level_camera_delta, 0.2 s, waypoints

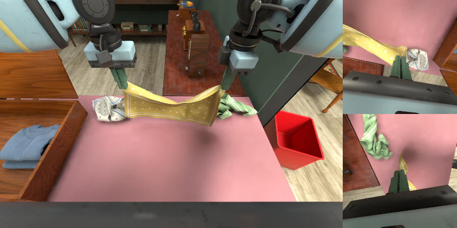R 166 284 336, -1 100 0, 0 0 -100, 2. L -149 283 338, 1 100 0, -100 1 0, 2. Base. Head 0 52. Camera 537, 0 79 62, 100 0 0

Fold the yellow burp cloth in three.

R506523497500500500498 L497524496500500500501
